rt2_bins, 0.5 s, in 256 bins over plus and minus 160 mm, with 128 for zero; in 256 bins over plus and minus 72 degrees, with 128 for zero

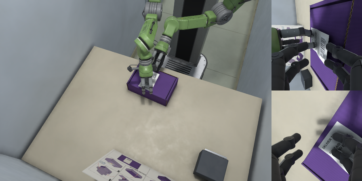R 644 1 110, 36 21 -91, -78 -47 -42, 59, tips 19 -37 147, 18 38 147, -18 38 147, -18 -38 147. L 524 -15 121, 88 0 -47, -47 0 -88, 32, tips 18 24 147, 18 -24 147, -18 -24 146, -18 24 146. Base. Camera 1100 253 1080, -38 -27 -88, -46 88 -7

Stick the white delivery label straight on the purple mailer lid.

0 135 128 130 128 128 128 111 128 128 128 128 128 128 128 128 128 128 128 128 119 129 130 128 128 128 190 128 128 128 128 128 128 128 128 128 128 128 128 128 128 128
